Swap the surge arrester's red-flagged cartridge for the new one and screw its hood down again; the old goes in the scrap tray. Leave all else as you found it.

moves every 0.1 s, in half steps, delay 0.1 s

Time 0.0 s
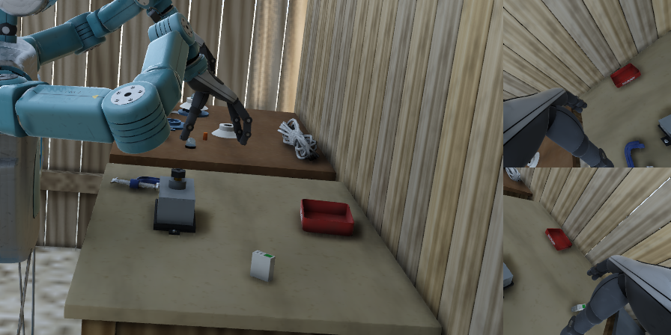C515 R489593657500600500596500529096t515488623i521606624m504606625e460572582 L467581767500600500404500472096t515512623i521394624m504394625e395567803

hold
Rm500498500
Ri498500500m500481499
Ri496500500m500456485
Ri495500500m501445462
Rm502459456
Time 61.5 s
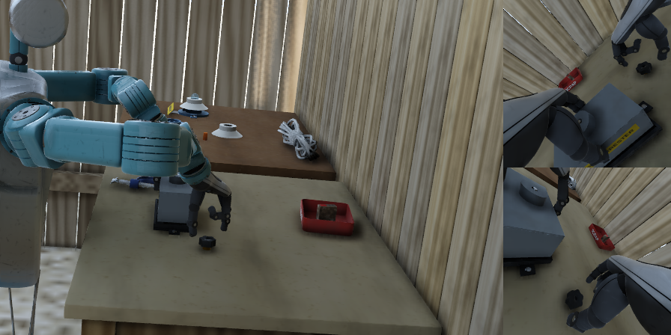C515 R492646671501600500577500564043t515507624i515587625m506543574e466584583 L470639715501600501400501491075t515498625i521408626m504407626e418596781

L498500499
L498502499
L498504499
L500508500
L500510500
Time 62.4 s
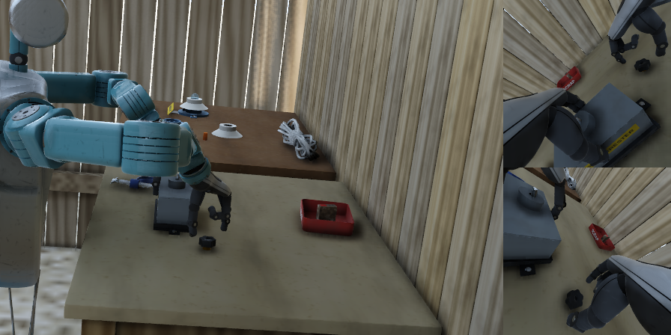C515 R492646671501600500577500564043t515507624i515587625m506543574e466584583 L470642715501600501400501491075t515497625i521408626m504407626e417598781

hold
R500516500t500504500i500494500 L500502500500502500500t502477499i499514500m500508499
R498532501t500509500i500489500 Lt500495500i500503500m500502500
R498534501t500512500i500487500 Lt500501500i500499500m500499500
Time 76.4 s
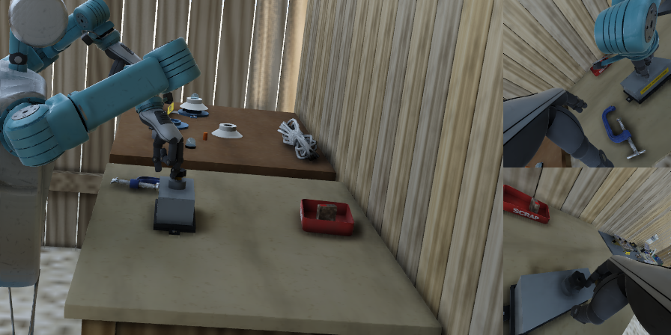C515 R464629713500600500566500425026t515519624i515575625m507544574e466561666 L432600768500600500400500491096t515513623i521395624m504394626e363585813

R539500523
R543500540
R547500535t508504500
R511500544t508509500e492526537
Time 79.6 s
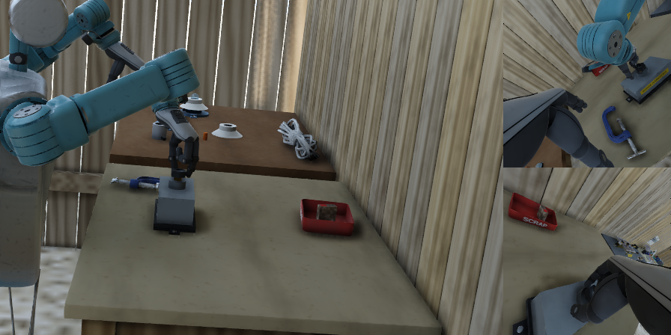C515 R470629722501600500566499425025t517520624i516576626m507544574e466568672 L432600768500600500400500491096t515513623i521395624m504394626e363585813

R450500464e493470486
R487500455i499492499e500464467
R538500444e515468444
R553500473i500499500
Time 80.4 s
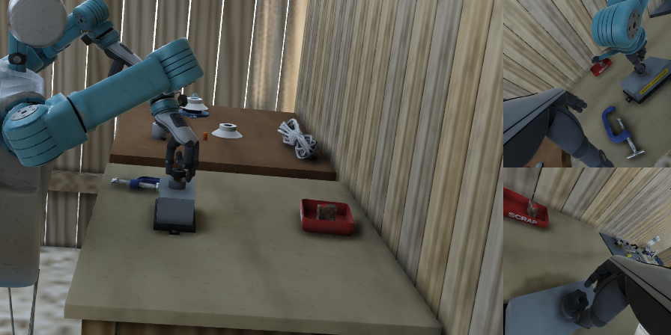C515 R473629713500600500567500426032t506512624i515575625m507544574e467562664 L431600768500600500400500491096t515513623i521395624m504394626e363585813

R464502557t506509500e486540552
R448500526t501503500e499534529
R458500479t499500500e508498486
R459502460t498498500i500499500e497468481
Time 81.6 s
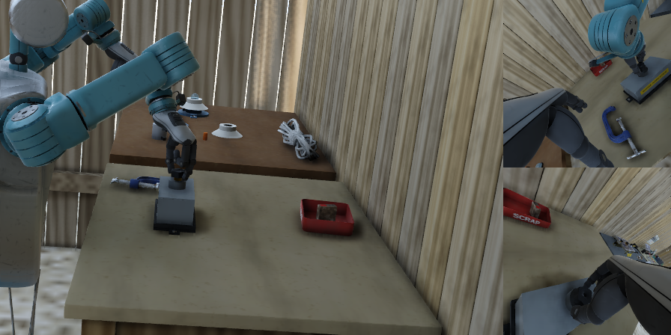C515 R470629715500600500566500425025t515518624i515573626m507544574e464560667 L432600768500600500400500491096t515513623i521395624m504394626e363585813

R500502500500502500500t500508500i500490500
R500502500500504500500t500512500i500488500
R500502500500506500500t500511500i500492500
R500502500500510500500t500506499i501491498m500500499
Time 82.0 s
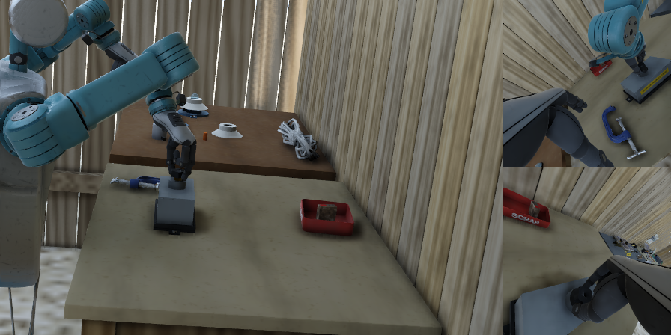C515 R470630715500600500565500424018t515523625i515569626m507544574e464560667 L432600768500600500400500491096t515513623i521395624m504394626e363585813

R500502500500528500500t503520494i504477492m500500497e511526507
R500502500500546500500t504533487i506464484e517546515
R500502500499558502500t506537484i507462481m500500497e519554513
R498502499499560502500i505464482m500500497
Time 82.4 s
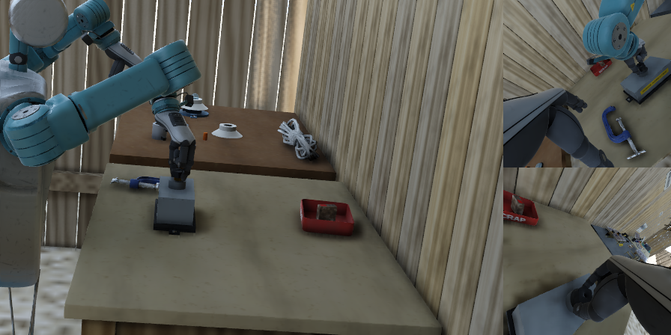C515 R471630715500600500549500413016t513524624i517567626m507544572e466565669 L432600768500600500400500491096t515513623i521395624m504394626e363585813

R496502499500560500500t510536485m500500497
R492500498500560500500i505465483m500500497e494508513 Le500500500
R492500500499562502500t513537485m500500497e497506510
R496500501500558500500e500506506
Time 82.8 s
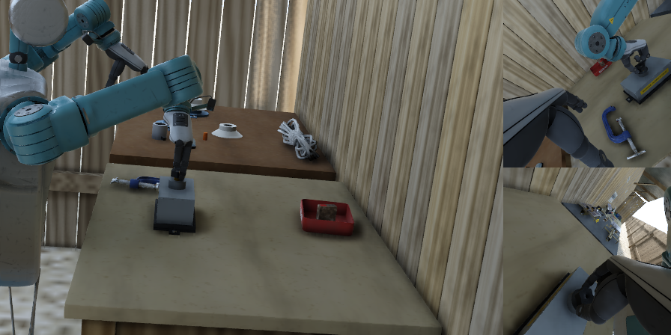C515 R471630715500600500509500400015t508524623i517565625m507544568e467570672 L432600768500600500400500491096t515513623i521395624m504394626e362585813

R498500501500544500500t515537485m500500497
R498500501500532500500
R498500501502524501500t516537485i505466484m500500497
R499500502502522501500
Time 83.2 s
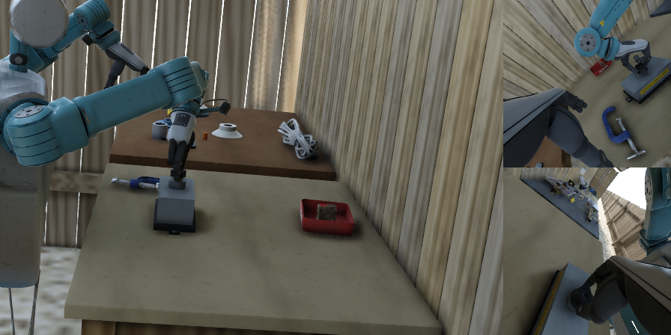C515 R470630715500600499476499403015t510524624i516565625m507544565e467572672 L432600768500600500400500491096t515513623i521395624m504394626e363585813

R499500502500520500500
R499500502500524500500
R499500502500538500500
R500500500500550500500
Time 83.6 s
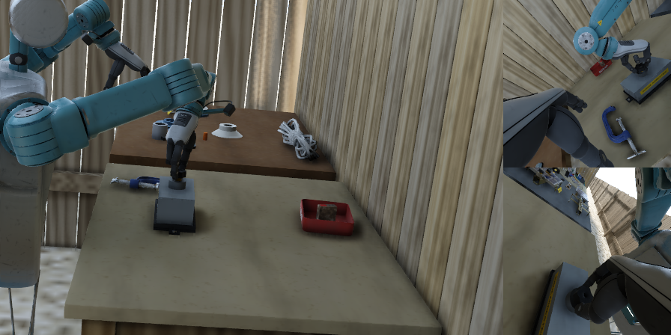C515 R470630715500600500462500408015t511524624i517565625m507544563e468573672 L432600768500600500400500491096t515513623i521395624m504394626e363585813

R502500501500544500500t515537485m500501499
R499500502500530500500
R500500500500500500500t517537485
hold
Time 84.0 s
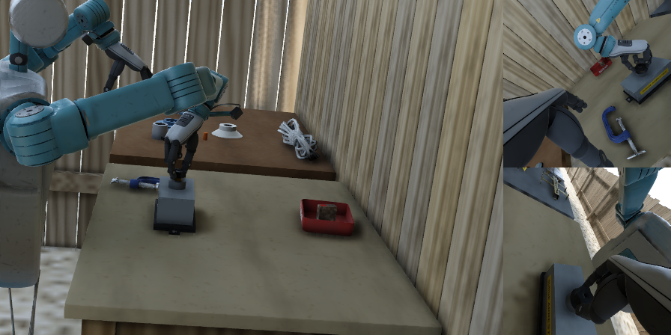C515 R470630715500600499438499422016t510524624i517565625m507545562e470574670 L432600768500600500400500491096t515513623i521395624m504394626e363585813

hold
Rt517538484
hold
Rt516536485i504467484
Rt508518496i501483495
R502500501500504500500t499500500i500500501
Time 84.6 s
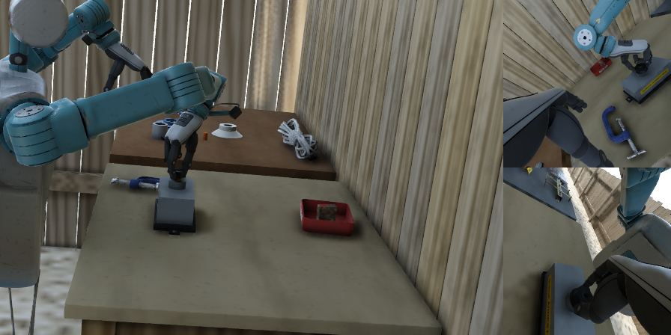C515 R470630715500600499442499419016t512524624i517565625m507545562e469574670 L432600768500600500400500491096t515513623i521395624m504394626e363585813

Rt499499500i500501500
R500500500500504500500t500499500i500501500
Rt501498499i500501499
Rt501497500i500502500
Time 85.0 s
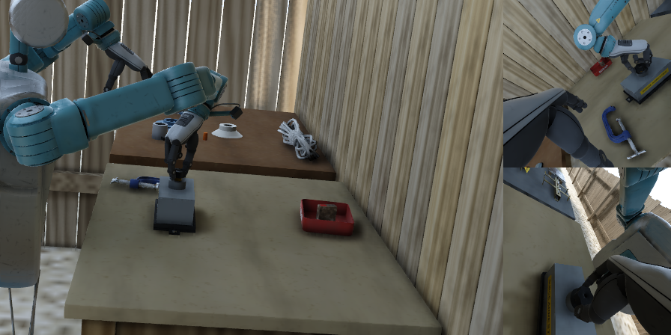C515 R470630715500600499440500420020t510522624i517568626m507545562e469574670 L432600768500600500400500491096t515513623i521395624m504394626e363585813

R500490500t503492500i499509500m500499505
R500472500t503489500i499515499m500499506
R494450492t503487500i499517499m500500506
R483434479t502485501i499517500m500500506e492448477
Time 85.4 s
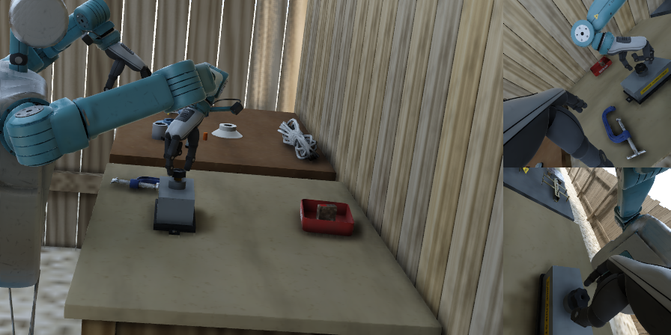C515 R470626715500600499440500420034t513513624i516580625m507544567e469573670 L432600768500600500400500491096t515513623i521395624m504394626e363585813

R473424462500498500500t501488500i499512500m500500505e492434459
R463424451t501493500m500499504
R458430446
R459438444i500501500m500500502
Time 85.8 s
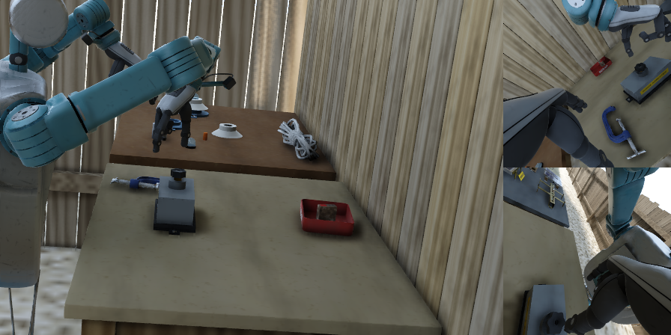C515 R464610706501600500441500419054t515499624i515594625m507544573e468561662 L432600768500600500400500491096t515513623i521395624m504394626e363585813

R465448452
R474460464
R485476479
R494492490
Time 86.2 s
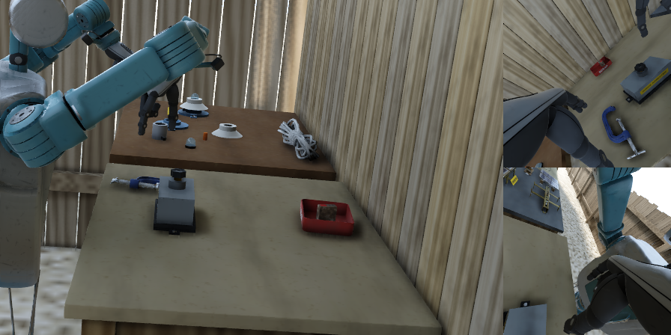C515 R457600697501600500441500419055t515499624i515595625m507544574e467553651 L432600768500600500400500491096t515513623i521395624m504394626e363585813

hold
hold
hold
hold
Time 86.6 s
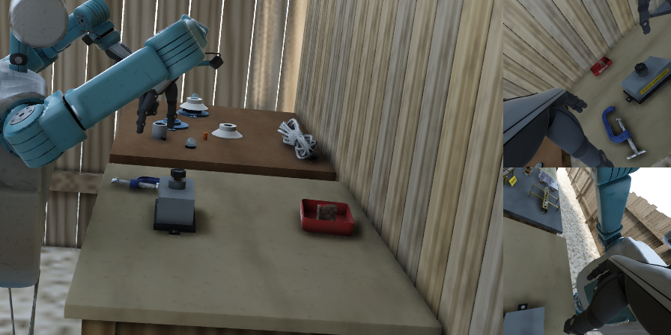C515 R457600696500600499441500420055t515499624i515595625m507544575e467552650 L432600768500600500400500491096t515513623i521395624m504394626e363585813

hold
hold
hold
hold
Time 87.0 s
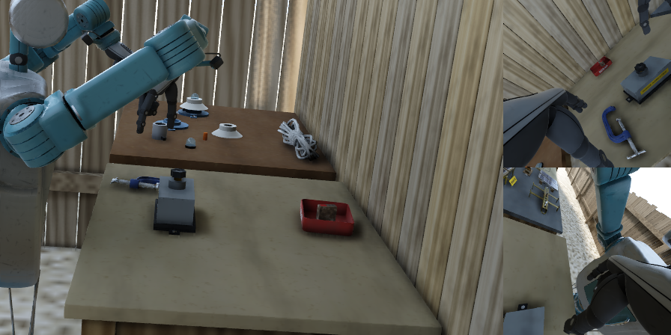C515 R457600696500600499441500420055t515499624i515595625m507544575e467552650 L432600768500600500400500491096t515513623i521395624m504394626e363585813

done
